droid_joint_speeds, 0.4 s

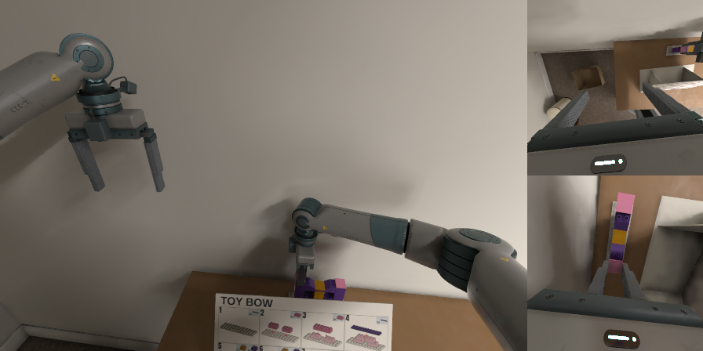R joints 72 24 -88 84 -106 82 -25, 654 -107 897, 1 0 -100, -100 7 -1, 31. L joints 98 47 -70 96 -81 115 -128, 598 313 1278, 0 0 -100, 0 -100 0, 128. Torso joints 818. Base. Camera 148 3 1568, 86 1 -50, 2 -100 0

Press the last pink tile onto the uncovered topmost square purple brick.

[-0.02, 0.00, -0.01, -0.01, -0.01, -0.02, 0.00, 0.84, 0.00, 0.00, 0.00, 0.00, 0.00, 0.00, 0.00, 0.00, 0.000, 0.000, 0.000, 0.000]
